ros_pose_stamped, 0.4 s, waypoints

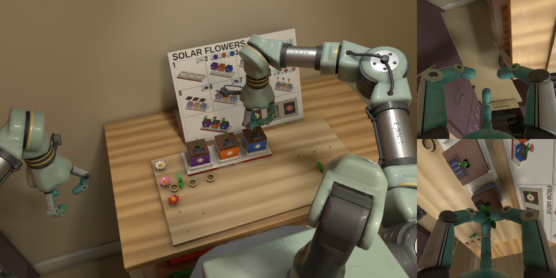R 557 -153 127, -2 -5 -100, 56 -83 3, 7, tips 0 -9 132, 14 8 133, -8 4 133. L 447 387 146, 0 -1 -100, 30 -95 1, 42, tips 0 29 133, 25 -14 133, -25 -14 133. Base. Camera -115 177 847, 66 -18 -73, -29 -96 -3
right_pose: {position: {x: 0.5572, y: -0.1531, z: 0.1268}, orientation: {x: 0.955, y: 0.295, z: -0.018, w: 0.019}}
right_gripper: {position: 0.0074}
right_thumb: {thumb_x: 0.0000, thumb_y: -0.0093, thumb_z: 0.1321}
right_index: {index_x: 0.0144, index_y: 0.0082, index_z: 0.1326}
right_middle: {middle_x: -0.0085, middle_y: 0.0038, middle_z: 0.1326}
left_pose: {position: {x: 0.4471, y: 0.3872, z: 0.1461}, orientation: {x: 0.988, y: 0.154, z: 0.000, w: 0.003}}
left_gripper: {position: 0.0417}
left_thumb: {thumb_x: 0.0000, thumb_y: 0.0288, thumb_z: 0.1325}
left_index: {index_x: 0.0250, index_y: -0.0143, index_z: 0.1329}
left_middle: {middle_x: -0.0251, middle_y: -0.0144, middle_z: 0.1329}
base: {forward: 0.0000, left: 0.0000, turn_left: 0.000}

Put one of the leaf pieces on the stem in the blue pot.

right_pose: {position: {x: 0.5569, y: -0.1535, z: 0.1219}, orientation: {x: 0.956, y: 0.294, z: -0.017, w: 0.019}}
right_gripper: {position: 0.0000}
right_thumb: {thumb_x: 0.0000, thumb_y: -0.0081, thumb_z: 0.1313}
right_index: {index_x: 0.0100, index_y: 0.0058, index_z: 0.1301}
right_middle: {middle_x: -0.0055, middle_y: 0.0030, middle_z: 0.1309}
left_pose: {position: {x: 0.4471, y: 0.3872, z: 0.1461}, orientation: {x: 0.988, y: 0.154, z: 0.000, w: 0.002}}
left_gripper: {position: 0.0419}
left_thumb: {thumb_x: 0.0000, thumb_y: 0.0291, thumb_z: 0.1333}
left_index: {index_x: 0.0255, index_y: -0.0148, index_z: 0.1329}
left_middle: {middle_x: -0.0256, middle_y: -0.0148, middle_z: 0.1328}
base: {forward: 0.0001, left: -0.0001, turn_left: 0.000}
